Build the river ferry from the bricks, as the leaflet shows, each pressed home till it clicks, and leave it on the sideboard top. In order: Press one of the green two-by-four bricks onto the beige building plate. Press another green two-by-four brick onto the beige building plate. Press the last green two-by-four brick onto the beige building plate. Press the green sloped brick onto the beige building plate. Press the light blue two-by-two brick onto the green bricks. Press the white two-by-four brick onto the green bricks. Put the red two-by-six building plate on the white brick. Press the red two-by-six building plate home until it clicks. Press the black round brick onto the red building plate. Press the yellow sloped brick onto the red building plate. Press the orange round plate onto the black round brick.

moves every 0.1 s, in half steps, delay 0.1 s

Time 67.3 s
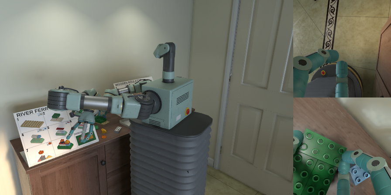C518 R407670657456584532556497583039t500433646i505506646m495506647e500608655 L416641510485584448404500528056t500584646i512493647m491495647e408573475

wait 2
R503504500
R503508500
R503512500
R503516500
R503522500
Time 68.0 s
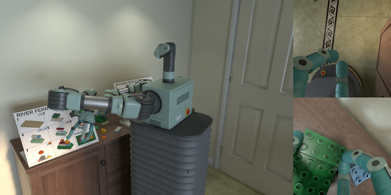C518 R407670657456584532556498583039t500433646i505506646m495506646e500608654 L416641510484584448404500528056t500584646i512493647m491495647e408573475

R503526500t499538497i469479470m532477467
R503530500t499538497m532478468
R503532500e491510489
R503534500i468479468e491508489
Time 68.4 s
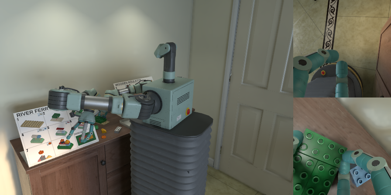C518 R407671657455583532556499583039t500433646i505506646m496506646e500609654 L416641509484584448404500528056t500584646i512493647m491495647e408573475

R503538500e491508489
R503542500e489512488
R503544500
R500500503500500500500
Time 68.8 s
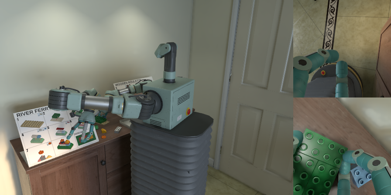C518 R407672657454583532556500583039t500433645i506506646m496506645e500608654 L416641509484584448404500528056t500584646i512493647m491495647e408573475

R501500501501500496500
hold
hold
hold
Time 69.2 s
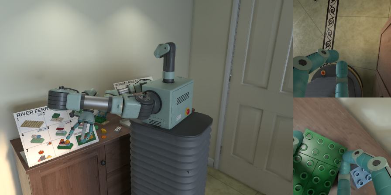C518 R406671657455583531556499583039t500433645i505506646m496506646e500607655 L415641510485584448404500528056t500584646i512493647m491495647e408573475

hold
R506502500501500496500t500517502i479485483m520485483
Rt500499503i506501501m492500501
Rt500502504
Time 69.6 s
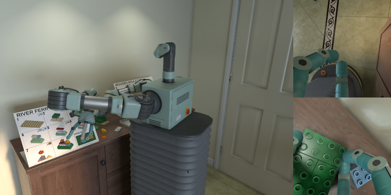C518 R406671657455584532556498583040t500431646i506505646m495506646e500607655 L416641510484584448404500528056t500584646i512493647m491495647e408573475

Rt500505504
Rt500501503i507501501m493500501
R503500500t500496501i508499500m492499501
Rt500489497i508498499m492498500
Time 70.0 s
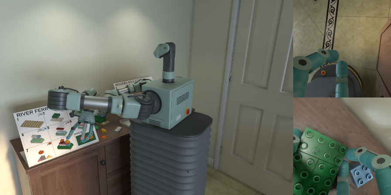C518 R407672657456584532556498583052t500428649i513508647m487508647e500607655 L416641510485584448404500528056t500584646i512493647m491495647e408573475

Rt500480492i505497499m495497500
Rt500479491i499499500m500497500
Rt500489496i495501501m504500500
Rt500499500m505501499
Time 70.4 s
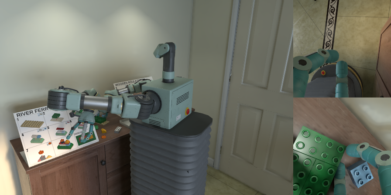C518 R407672657456584532556498583069t500407641i516506647m484505647e500607654 L416641510485584448404500528056t500584646i512493647m491495647e408573475

Rt500504502i496501500m504502499 L503498500
Rt500506503m503501500
Rt500505503
R503484500t500505502
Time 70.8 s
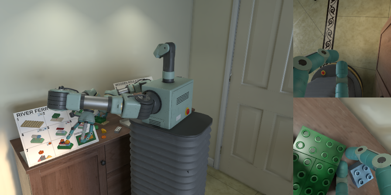C518 R407672657456584532556498583061t500413644i512507647m488507647e500607654 L416641510485584448404500528056t500584646i512493647m491495647e408573475

R503464500t500503502
R506438487500504500500t500502501
R508418464499514499500
R513418431499526499500
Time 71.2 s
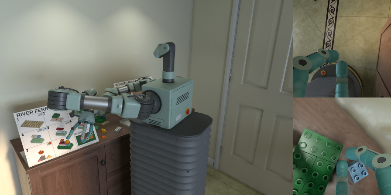C518 R407664655457584533558498582058t500416646i512507647m488507647e499602655 L416641510485584448404500528056t500584646i512493647m491495647e408573475

R517434397496538499500e447428460
R523460373496548499500e432428438 Le499502504
R524480363496552499500e419432419 Le499504504
R526498367497552500500e422456411
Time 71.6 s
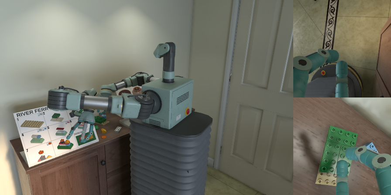C518 R410656637466585540575499566058t500416646i512507647m488507647e490590647 L416641510484584448404500528056t500584646i512493647m491495647e408573475

R523510381499548501500e430470410
R520520403500538500500e440488417
R518526430500528500500
R512524457500518500500
